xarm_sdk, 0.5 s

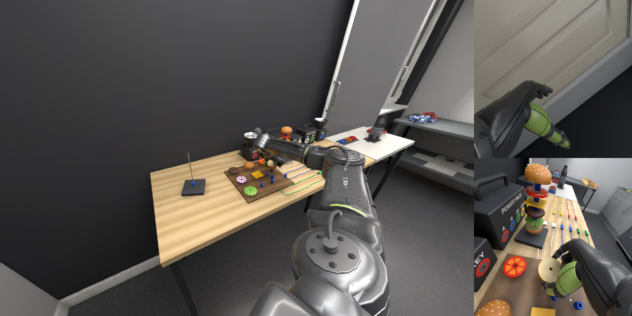R 382 -725 61, 29 -22 -93, -58 -82 1, 33, tips 15 13 124, 15 78 125, 7 43 65, -9 41 58, -21 40 53. L 454 288 475, 96 -25 12, -23 -96 -16, 96, tips 15 12 123, 21 -106 124, 4 -106 125, -13 -107 122, -28 -104 102. Base. Head -50 31. Camera 79 -72 520, 55 -66 -52, -77 -64 0
right.set_servo_cartesian([381.6, -725.2, 60.9, 179.1, -21.6, -34.9])
right.set_gripper_position(294)
right.move_thumb(15.4, 12.6, 124.4)
right.move_index(15.5, 78.2, 125.4)
right.move_middle(6.7, 43.4, 64.8)
right.move_ring(-9.5, 40.6, 57.9)
right.move_little(-21.4, 40.3, 52.8)
left.set_servo_cartesian([453.6, 287.8, 474.9, -52.2, -78.6, -142.0])
left.set_gripper_position(850)
left.move_thumb(15.0, 12.0, 123.1)
left.move_index(21.1, -105.7, 124.2)
left.move_middle(3.9, -106.2, 125.3)
left.move_ring(-12.6, -106.9, 121.5)
left.move_little(-28.2, -104.4, 102.2)
base.move(0.0, 0.0, 0.0)
head.move(-50.3, 31.1)

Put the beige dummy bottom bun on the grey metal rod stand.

right.set_servo_cartesian([427.5, -643.6, 117.1, 179.0, -22.0, -18.6])
right.set_gripper_position(162)
right.move_thumb(16.2, 27.6, 123.3)
right.move_index(16.8, 63.0, 123.3)
right.move_middle(6.7, 44.4, 62.7)
right.move_ring(-10.5, 41.6, 56.9)
right.move_little(-21.4, 41.3, 50.8)
left.set_servo_cartesian([453.6, 288.3, 474.7, -51.8, -78.6, -142.4])
base.move(-0.1, -0.1, 0.0)
head.move(-50.1, 31.2)
